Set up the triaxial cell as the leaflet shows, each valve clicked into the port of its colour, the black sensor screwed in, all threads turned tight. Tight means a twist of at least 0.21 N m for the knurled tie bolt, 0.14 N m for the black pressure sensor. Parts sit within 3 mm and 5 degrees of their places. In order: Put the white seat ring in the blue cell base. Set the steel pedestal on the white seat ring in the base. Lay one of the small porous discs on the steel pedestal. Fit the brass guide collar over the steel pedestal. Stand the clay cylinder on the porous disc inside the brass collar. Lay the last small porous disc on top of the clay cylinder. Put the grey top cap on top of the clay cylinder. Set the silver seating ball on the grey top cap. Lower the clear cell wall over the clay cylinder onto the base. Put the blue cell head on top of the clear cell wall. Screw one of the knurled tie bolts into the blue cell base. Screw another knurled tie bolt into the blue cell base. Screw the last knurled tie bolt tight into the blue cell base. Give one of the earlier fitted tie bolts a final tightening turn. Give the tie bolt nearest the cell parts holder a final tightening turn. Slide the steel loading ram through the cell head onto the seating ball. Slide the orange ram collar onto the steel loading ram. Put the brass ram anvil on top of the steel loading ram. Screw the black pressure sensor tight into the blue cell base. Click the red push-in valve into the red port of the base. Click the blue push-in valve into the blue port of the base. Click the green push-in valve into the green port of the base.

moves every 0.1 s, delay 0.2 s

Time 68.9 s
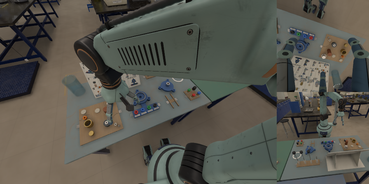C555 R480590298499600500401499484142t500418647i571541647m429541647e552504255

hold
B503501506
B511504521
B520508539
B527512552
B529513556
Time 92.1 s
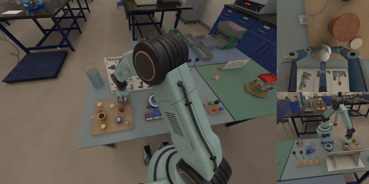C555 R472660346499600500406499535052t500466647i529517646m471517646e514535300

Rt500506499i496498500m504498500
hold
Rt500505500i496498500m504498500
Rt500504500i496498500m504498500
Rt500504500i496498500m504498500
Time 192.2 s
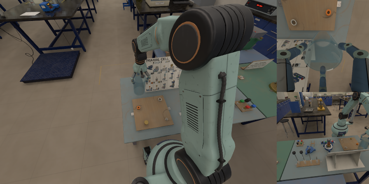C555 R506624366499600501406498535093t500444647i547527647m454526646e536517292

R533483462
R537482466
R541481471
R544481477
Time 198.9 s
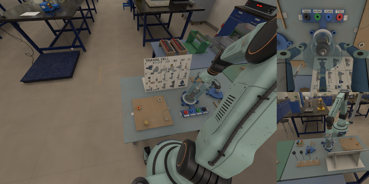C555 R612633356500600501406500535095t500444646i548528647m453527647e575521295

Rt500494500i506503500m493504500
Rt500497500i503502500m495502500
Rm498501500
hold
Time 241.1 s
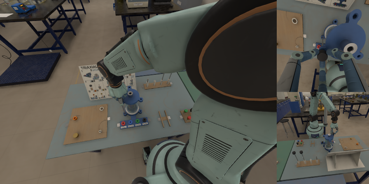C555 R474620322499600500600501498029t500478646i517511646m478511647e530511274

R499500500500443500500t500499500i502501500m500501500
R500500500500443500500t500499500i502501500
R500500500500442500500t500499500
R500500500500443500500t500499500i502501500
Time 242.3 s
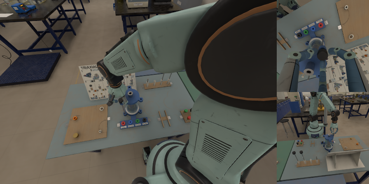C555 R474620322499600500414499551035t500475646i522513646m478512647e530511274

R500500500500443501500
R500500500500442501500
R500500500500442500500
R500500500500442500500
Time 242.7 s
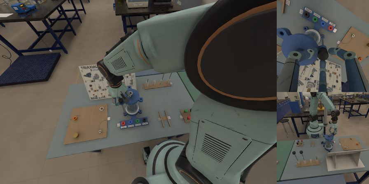C555 R474620322499600500405499468035t500475646i522513646m478512647e530511274

R500500500500442500500
R500500500501442500500
R500500500501442500500
R500500500500443500500
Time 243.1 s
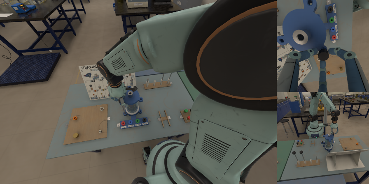C555 R474620322500600500464500407035t500475646i522513646m478512647e530511274

R500500500500443500500
R500500500500447500500
R500500500500467500500
R500500500500488500500
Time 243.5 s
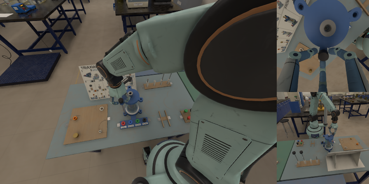C555 R474620322500600501546501411035t500475646i522513646m478512647e530511274

hold
hold
Rt500505500i497498500m504498500
hold
Rt500505500i497498500m505498500
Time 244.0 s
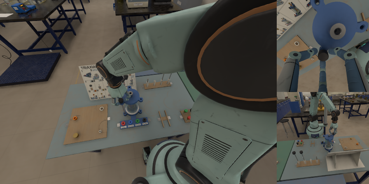C555 R474620322500600501555501416035t500475646i522513646m478512647e530511274

Rt500505500i497498500m505498500
Rt500502500i497498500m500500499
Ri499500500m502499499
Rt500506497i493496497m510494496
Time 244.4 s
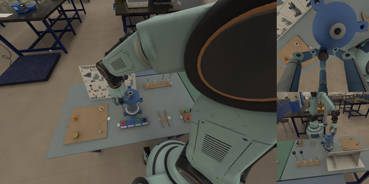C555 R474620322500600501555501416026t500481647i519511647m481511647e530511274

Rt500511494i487492493m516491492
R500500500500504500500t500511495
R500500500500524500500i488493494m514492493
R501499500500546500500t500510496
R501499500500556500500
R500500500500559500500t500512495i486493493m515490492
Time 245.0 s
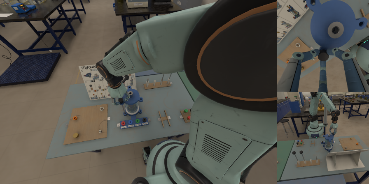C555 R473620322500600500533500406024t500482646i518510646m483511646e530511274

R500500500500559500500t500513494i484492492m517489491
R500500500500557500500t500514493i482491490m518488490
R500500500500558500500
R500499500500559500500
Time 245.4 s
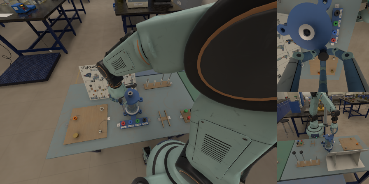C555 R474621322499600500449500414023t500482646i518510646m483510646e530511274

R499499500500559500500
R499500500500559500500
R499500500500558500500
R499499500500558500500
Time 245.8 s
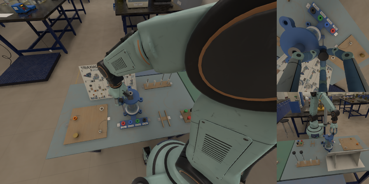C555 R474621322499600500401499485023t500481646i518509646m483510646e530511274

R499499500500558500500
R499500501500558500500
R499500501500558500500t500515493i481493491m517489490
R499499501500558500500
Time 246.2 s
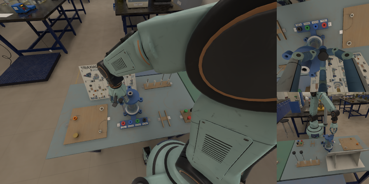C555 R474621321499600500426499567023t500481646i518509646m483510646e530511274

R499500501500559500500
R499500501500557500500
R499499501500558500500
R500500501501558500500
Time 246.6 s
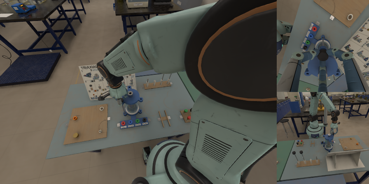C555 R474621321499600500504500600023t500481646i517510646m482509646e530511274

R500500501501558500500i483492491
R500499501500557500500
R500500501500559500500
R500500501500558500500
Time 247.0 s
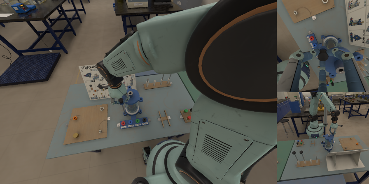C555 R473621322499600501579500561023t500481646i517510646m482509646e530511274

R500499501500559500500
R500500501500554500500
R500500501500533500500
R501499500500512500500i484490491m519490490
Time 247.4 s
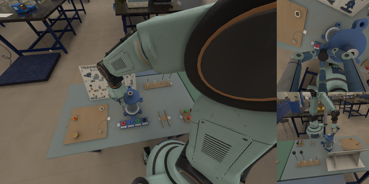C555 R473621322499600500598501479023t500482646i517510646m482509646e530511274

Rt500512495i487491493m517491492
Rt500510496i489493495m514493494
Rt500508497i491495496m512494495
R500500500500497499500t500503499i497498499m504498499
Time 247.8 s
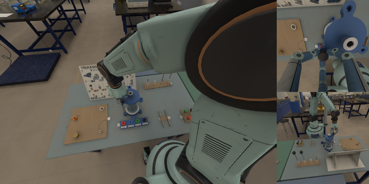C555 R474621322499600500592501460024t500481646i517510646m482509647e530511274

R500500500500490500500t500499500i501500500m499500500
R500500500500471500500t500497500i502501500m498502500
R500500500500453500500t500496499i503502499m497502499
R500500500500444500500
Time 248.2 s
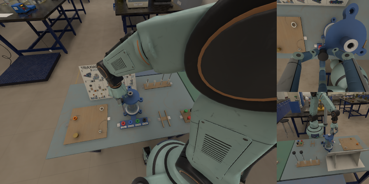C555 R473621322499600500598501480027t500479647i518511646m479510647e530511274

R500500500500442500500t500498500i501501500
R500500500500442500500t500498500i501500500m500501500
R500500500500443500500i501500501
R500500500500442501500t500499500
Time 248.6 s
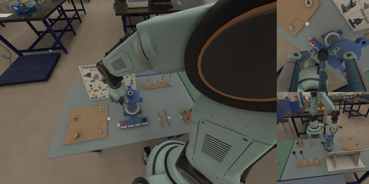C555 R473621322499600501580500560033t500476646i520512646m478512646e530511274

R500500500500442501500i501500501
R501500500500441500500m500501500
R500500500500442500500
R500500500500443500500
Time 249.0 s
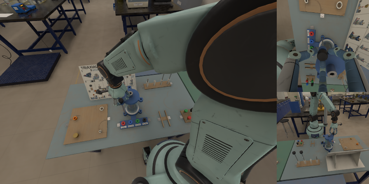C555 R474621322499600501504499600034t500475646i522513647m478512646e530511274

R500500500500443500500
R500500500500443500500
R500500500500443500500
R500500500500442500500
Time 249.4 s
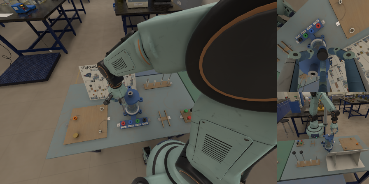C555 R473621322498600500427499568034t500475646i522512647m478513646e530511274

R500500500500442500500
R500500500500442500500
R500500500500442500500
R500500500500442500500
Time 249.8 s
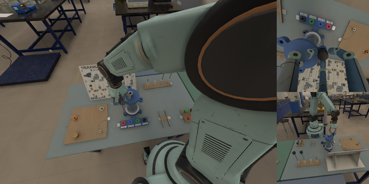C555 R474621322499600500401499488034t500475646i522512647m478513646e530511274

R499500500500442500500
R499499500500442501500
R500499500500442501500
R501500500500443500500
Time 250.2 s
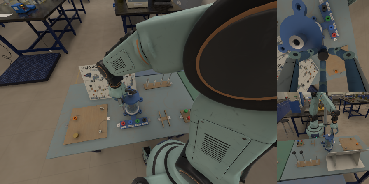C555 R473620322499600499446499416034t500475646i522512647m478513646e530511275

R500500500501443500500
R500500500500442500500
R500500500500446500500
R500500500500467500500
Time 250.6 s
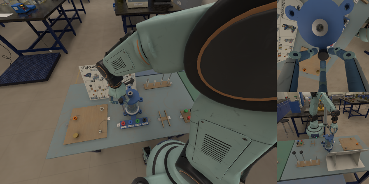C555 R474620322500600500529500404034t500475646i522512647m478513646e530511274

R500500500500488500500
hold
hold
Rt500504500i495497500m504498500
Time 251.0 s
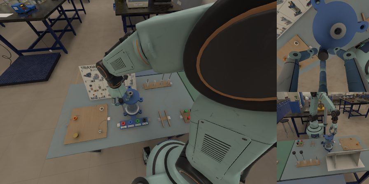C555 R473620322500600500556500417034t500475646i522512647m478513646e529511274

hold
Rt500504501i495497500m504498501
Rt500504500i499500499m504497500
Rt500504500i500500499m500500499
Rt500503499i494497498m505497498
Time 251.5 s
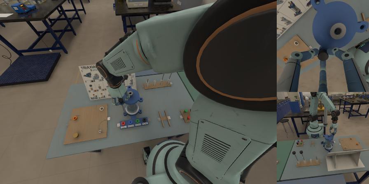C555 R473620322500600500556500417027t500479647i518510647m481511647e529511274

Rt500508496i487492494m512493494
Rt500510495i484491492m515491493
R500500500500504500500t500510495
R500500500500524500500i485492492
R500500500500546500500t500510495i484492492m515491492
